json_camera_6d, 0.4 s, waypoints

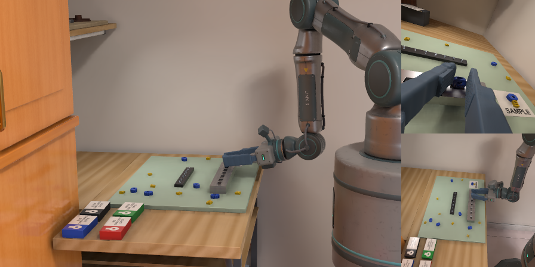R 82 73 1967, -91 16 38, 34 -23 91, 22. Base. Camera 536, -1 -98 -21
{"arm": {"position": [0.082, 0.073, 1.967], "rotation": [-0.230, -0.960, -0.157, 0.338, -0.230, 0.912], "gripper": 0.022}, "base": [0.000, 0.000, 0.000]}

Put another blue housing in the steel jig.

{"arm": {"position": [0.081, 0.076, 1.968], "rotation": [-0.230, -0.960, -0.157, 0.338, -0.230, 0.912], "gripper": 0.019}, "base": [0.000, 0.000, 0.000]}
